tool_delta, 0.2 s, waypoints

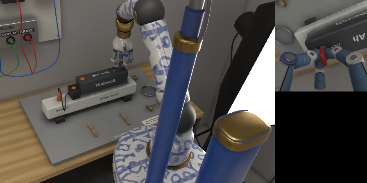R 13 769 1183, 1 100 1, -94 1 33, 0, tips 0 -7 144, 9 8 145, -6 0 145. Base. Camera 1797, 7 61 79, 99 -11 0

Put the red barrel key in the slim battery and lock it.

R502499500501500535537t500525482i467478469m534483466 B500500500
